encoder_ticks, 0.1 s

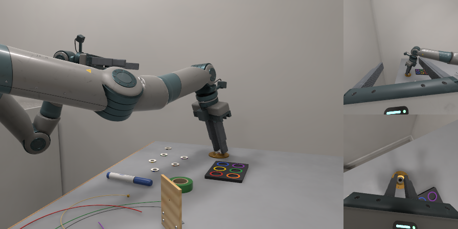R joints 72 0 -53 43 -136 80 18, 865 -31 25, 32 8 -94, 25 -97 0, 23. L joints 26 22 7 137 -127 73 5, 618 208 302, 83 -56 -7, -55 -83 10, 128. Torso joints 643. Camera 348 -933 310, 35 92 -16, 93 -36 -1
2862,2050,1449,2532,499,2963,2255,23,2339,2302,2132,3609,603,2877,2105,128,643

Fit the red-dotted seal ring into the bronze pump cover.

2861,2050,1448,2528,499,2960,2253,15,2339,2301,2132,3608,603,2877,2105,128,643
